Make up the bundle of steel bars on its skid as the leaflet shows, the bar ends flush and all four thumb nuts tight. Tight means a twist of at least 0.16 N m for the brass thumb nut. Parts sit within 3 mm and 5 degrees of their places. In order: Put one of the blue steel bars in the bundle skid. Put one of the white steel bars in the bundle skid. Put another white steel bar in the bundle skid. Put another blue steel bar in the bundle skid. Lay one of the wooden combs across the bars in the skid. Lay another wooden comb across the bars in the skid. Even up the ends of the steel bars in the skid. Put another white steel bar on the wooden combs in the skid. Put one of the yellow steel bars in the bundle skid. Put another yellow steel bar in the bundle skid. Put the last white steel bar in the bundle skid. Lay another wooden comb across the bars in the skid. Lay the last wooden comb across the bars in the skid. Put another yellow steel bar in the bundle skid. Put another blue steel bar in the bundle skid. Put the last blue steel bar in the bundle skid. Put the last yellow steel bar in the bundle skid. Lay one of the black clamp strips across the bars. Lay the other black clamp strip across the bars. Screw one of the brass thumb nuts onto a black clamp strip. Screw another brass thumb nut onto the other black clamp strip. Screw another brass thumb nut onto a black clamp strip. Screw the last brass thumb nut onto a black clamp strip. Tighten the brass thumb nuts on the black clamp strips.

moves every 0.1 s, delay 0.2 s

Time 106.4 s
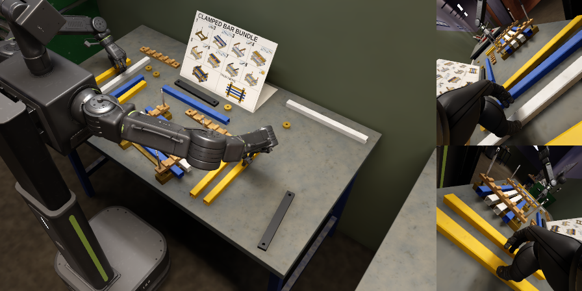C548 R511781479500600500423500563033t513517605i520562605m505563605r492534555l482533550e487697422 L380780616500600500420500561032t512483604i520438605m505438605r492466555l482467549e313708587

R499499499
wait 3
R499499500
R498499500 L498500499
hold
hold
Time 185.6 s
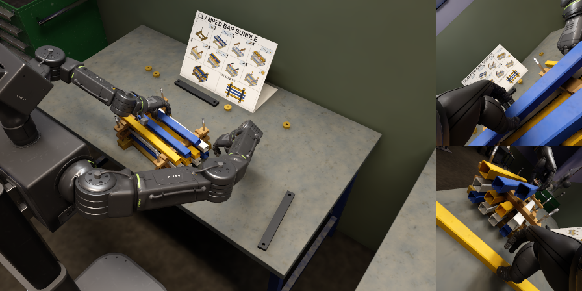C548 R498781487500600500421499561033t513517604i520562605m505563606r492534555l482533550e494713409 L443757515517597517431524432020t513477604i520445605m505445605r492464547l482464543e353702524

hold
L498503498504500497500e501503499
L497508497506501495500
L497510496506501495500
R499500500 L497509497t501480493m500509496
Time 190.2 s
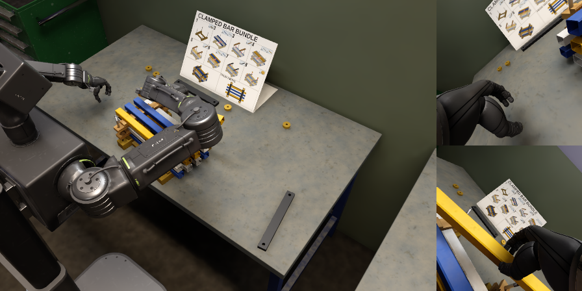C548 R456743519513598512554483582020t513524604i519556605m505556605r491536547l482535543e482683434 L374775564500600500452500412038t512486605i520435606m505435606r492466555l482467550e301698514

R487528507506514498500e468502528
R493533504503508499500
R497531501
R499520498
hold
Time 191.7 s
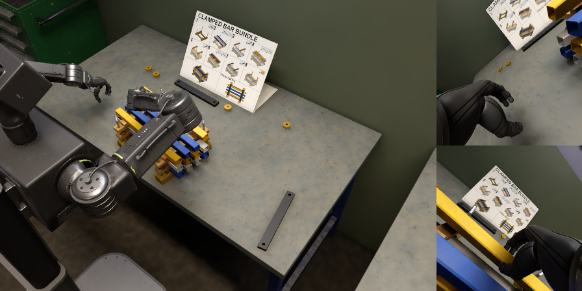C548 R451757523517597517569476568020t512524604i519556605m505556605r491536547l482535543e470686445 L374775564500600501452500412038t512486605i520435606m505435606r492466555l482467550e301698514

hold
R499503497503500496500
R497509496505500493500
R497511496505500493500
R498510497
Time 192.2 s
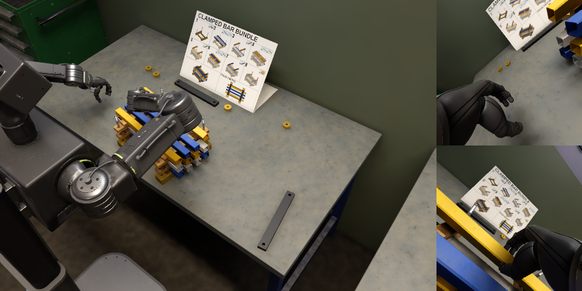C548 R451758522521596519568471568020t512523604i519556605m505556605r491536547l482535543e469687446 L374775564500600501452500412038t512486605i520435606m505435606r492466555l482467550e301698514

R498505496
R497502495500500500500
R497500495498500503500e499499501
R498500496494500506500e500496500
R501501499489500511500m500490496
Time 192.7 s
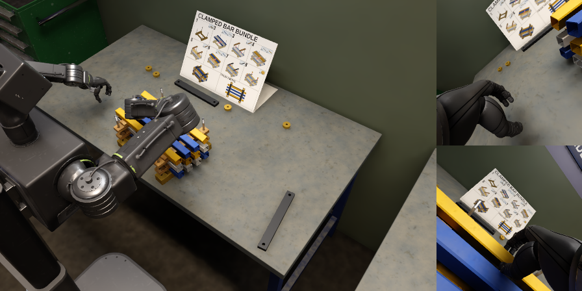C548 R450761522524595521567469567020t512524604i520557605m505557605r491536547l482535543e468690447 L374775564500600501452500412038t512486605i520435606m505435606r492466555l482467550e301698514

R503501501485500514500
R505501503486500514500
R506502505490500511500t500511497i500493498m500492497
Rt500504499i500498499m500497499
R503501501498500503500t500501500i500501500m500501500
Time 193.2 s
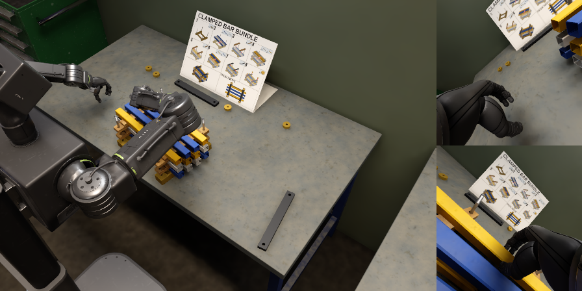C548 R450762522506600503571493570020t512524604i520557605m505557605r491536547l482535543e470689446 L374774564500600501452501412038t512486605i520435606m505435606r492466555l482467550e301698514

Rt500500499i500502500m500502500
Rt500500499i500503500m500503500
Rt500500499
Ri500501500
R500499499t501501500i500499500
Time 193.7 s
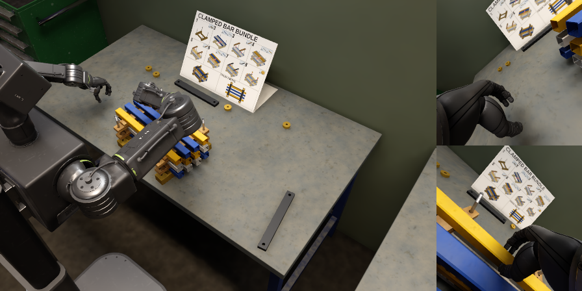C548 R451763523504600501571497570026t512521603i520560605m505560605r491536547l482535543e470690446 L374775564500600501452500412038t512486605i520435606m505435606r492466555l482467550e301698514

R500497498t501497500i500503500m500503500r500500501l500500501
R500487496500499500500t501494501i500504500m500505500l500499503
R502478493500497500500t500493501m500504500r500498505
R504475485500492500500t500496501i500502501r500499503l501498504e516479485
R508480475500486500500l500499502
R511489463499480500500i500501500r500500502
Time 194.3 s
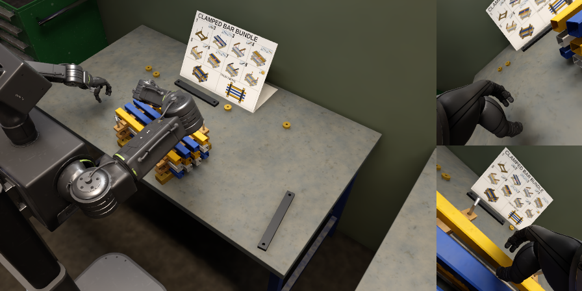C548 R452757521504600501568496573037t513514604i520564605m505565605r491534551l482534546e473686443 L374775564500600501452500412038t512486605i520435606m505435606r492466555l482467550e301698514

R514496453499475500500l500500501
R515500447498471501500e539489450
R515502445498469501500r500500502l501500501e537490445
R515503444498469501500l501500501e532491443
R515503444498469501500r500500502l500500501
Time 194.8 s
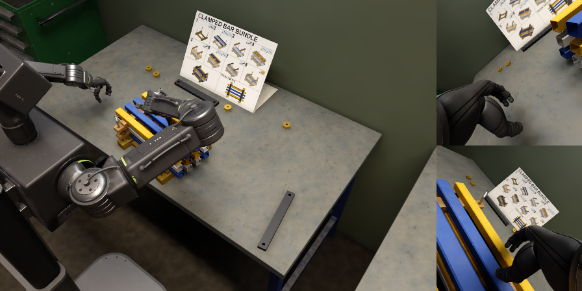C548 R457755502504600502537497593038t513514605i520565605m505565605r491534553l482533548e489679424 L374774564500600501452500412038t512486605i520435606m505435606r492466555l482467550e301698514

R516502444498469501500l500500501e524497437
R516502444498469501500l500500501e521505434
R516503444499468501500e516510433
R516505444499468501500e511513433
R516509445499468501500e506517436
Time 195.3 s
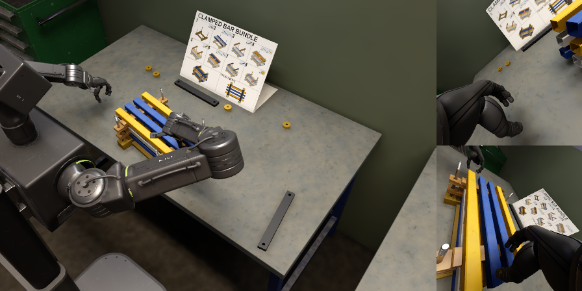C548 R464756478503600501491499600038t513514605i520565605m505565605r491534555l482533549e499679396 L374774564500600501452501412038t512486605i520435606m505435606r492466555l482467550e301698514

R516513446499469501500e502522439
R515518446499469501500e497526447
R515523445499469501500 Le501498501
R515526445499468501500
R515526446499468501500
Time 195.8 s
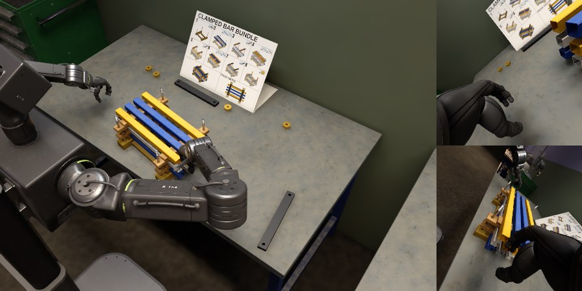C548 R471762455502600501447500585038t513514605i520565605m505565605r491534555l482533549e500689369 L374775563500600501452501412038t512486605i520435606m505435606r492466555l482467550e301698514

R515526445499468501500
R515526446499469501500
R515524448499470501500
R514523452499473501500
R511519461499478501500
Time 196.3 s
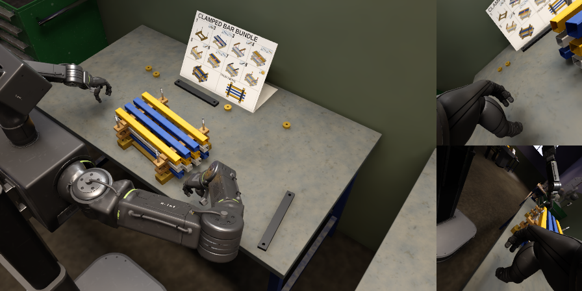C548 R477773431501600501414500551038t513514605i520565605m505565605r491534555l482533549e496694356 L374774563500600501452501412038t512486605i520435606m505435606r492466555l482467550e301698514

R508514470499483500500
R504508482
R502504491
hold
hold
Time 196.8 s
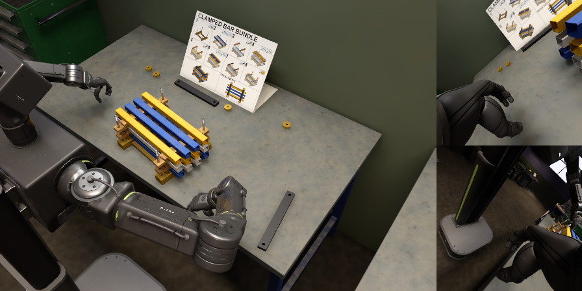C548 R480779420500600501405500530038t513514605i520565605m505565605r491534555l482533549e495696353 L374774563500600501452501412038t512486605i520435606m505435606r492466555l482467550e301698514

hold
hold
hold
R499500500
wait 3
B502499499
B509497496
B519493491
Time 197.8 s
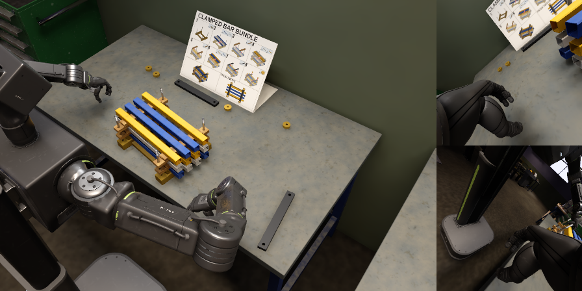C548 R480779420500600500405500530038t513514605i520565605m505565605r491534555l482533549e495696354 L374774564500600501452501412038t512486605i520435606m505435606r492466555l482467550e302698514

B529489487
B538486483
B545483480
B551481477
B554479476
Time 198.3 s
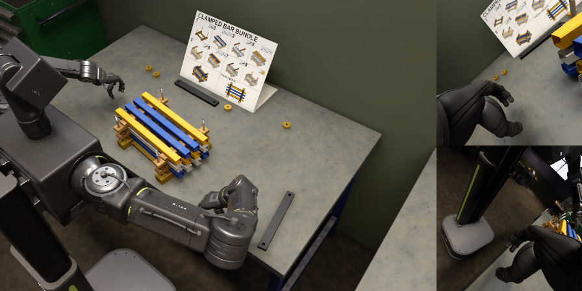C548 R494779423501600500406500534038t513514605i520565605m505565605r491534555l482533549e508696357 L394774571500600501448501415038t512486605i520435606m505435606r492466555l482467550e323698527

B555479475
B555479475
B553479476
B549481478
B543484480
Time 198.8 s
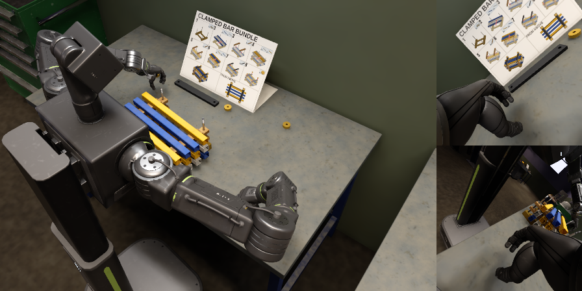C548 R523780427500600500410500543038t513514605i520565605m505565605r491534555l482533549e530696360 L438775584500600501440500420038t512486605i520435606m505435606r492466555l482467550e362698546

B536487483
B527490488
B517494493
hold
hold
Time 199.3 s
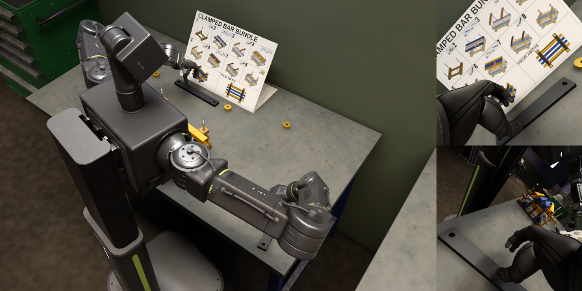C548 R542780428500600500412500548038t513514605i520565605m505565605r491534555l482533549e543696360 L467775590500600501436500423038t512486605i520435606m505435606r492466555l482467550e385697556

hold
hold
hold
hold
hold
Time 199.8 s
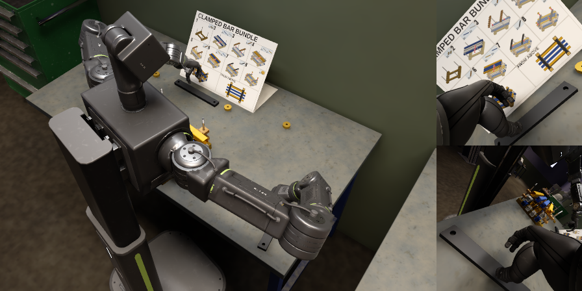C548 R542779428501600500413500549038t513514605i520565605m505565605r491534555l482533549e544696361 L467774590500600501436501424038t512486605i520435606m505435606r492466555l482467550e386698556

R498499499
hold
hold
hold
R501500498 L501500499
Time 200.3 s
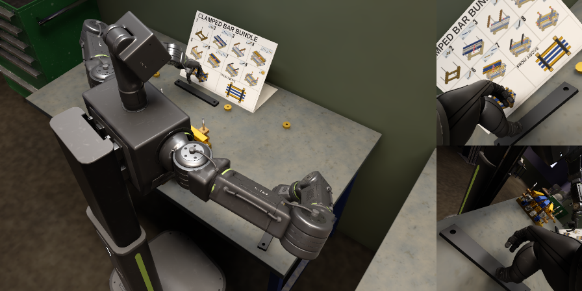C548 R542779428501600500413500549038t513514605i520565605m505565605r491534555l482533549e544696361 L467774590500600501436501424038t512486605i520435606m505435606r492466555l482467550e386698556

R502502496 L501503497499500500500
R502510496 L501514497
R501520497 L500527498
R500526499 L500537499
R499527500 L499539500
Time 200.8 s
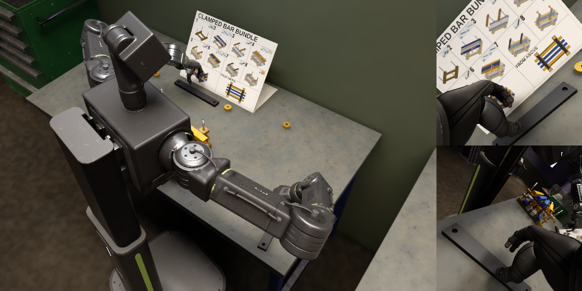C548 R543782427500600500413500549038t513514605i520565605m505565605r491534555l482533549e544697362 L468777590500600500436500424038t512486605i520435606m505435606r492466555l482467550e388699557

R499521500 L499531499
R500515499t500503500i500498500m500498500 L499521499t500497500i500503500m500503500
R499508499t500509500i500492500m500492500 L499511499t500491500i500509500m500509500
R499504499t500503499i500496500m500496500 L499505499t500497500i500502500m500502500
Rt500507499i500497500m500497500 L499502499t501491498i500504499m500505498r500500499l500500499
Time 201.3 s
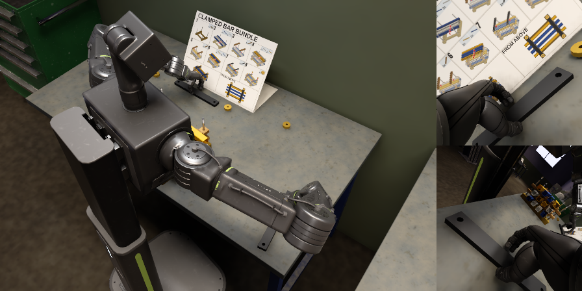C548 R543791427500600500413500548035t513515605i520564605m505563605r491534555l482533549e547700366 L468791590500600500436500424035t512484605i520437606m505437606r492466555l482467550e392704558

Rt501513497i499495499m500495498r500500498l501500498 Lt501485496i499507498m500507497r500500497l500500498
Rt502520495i499491498m500491497 Lt502481495i499510498m500510497l501500498
R499498501r500500498 L499497499r500500498l501500498
R494492507500501500500i499490498m500490497r500500498l500500498 L495488495500504500500t502482495i499510498r500500498l501499498
R487484516500502500500t501518495r500500498 L490475489500509500500r500500498
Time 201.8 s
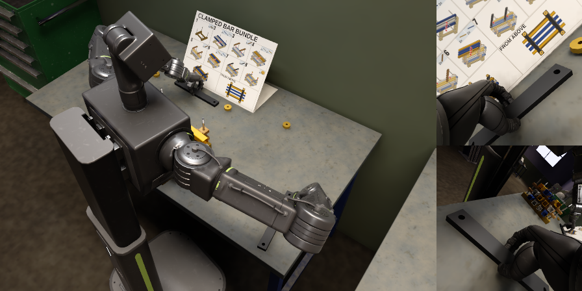C548 R543792427501600500413500549025t513521604i520559605m505559605r491534553l482533548e547700366 L468792590500600500435500424025t513479604i520441605m505441605r492466553l482467548e392705558

R477477529500503500500r500500498l500500498 L481459479500517500500r500500498l500500498
R467473540500504500500m499491497r500500498l501501498 L474447471500524499500r500500498l500500498
R460471548501505500500 L468440465500529499500
R455470550501505501500r500500498l500501498 L467438462499532499500r500500498l500500498
R453470549501505501500 L467438461499533499500
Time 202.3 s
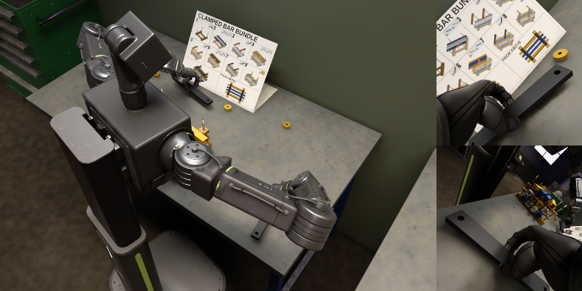C548 R535784439501600500414501552025t513521604i520559605m505559605r492534550l482534545e549698370 L461777582500600500421500439025t513479604i520441605m505441605r492466550l482466545e375696552

R451470548502505502500 L467439461498533498500e452496459
R449470546502506502500r500501498l500501499 L467443461498533498500t501482494r499499499l500499499e457500460
R447470543503506503500 L467451461497533497500e466505463
R445469541503506503500 L467467461497533497500
R443469539504505503500 L467482461497533496500
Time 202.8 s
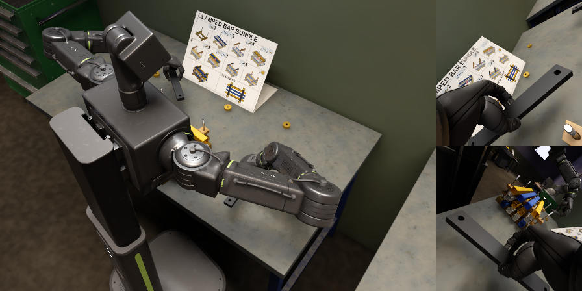C548 R515771460499600501419499559025t513521604i520559605m505559605r492535548l482535543e555696386 L446752566501600499402501482025t513479604i520441605m505441605r492466548l482466543e354694535

R441470536504505504500e504492557 L467493461497533495500r500499499l500499500
R440470534504505505500r500501499 L467499462497532495500
R438470531504506505500 L466501462497532494500e487510475
R438471528505506506500 L466502462497532493500e488509476
R440474525506505506500 L468503463497531493500e489502479
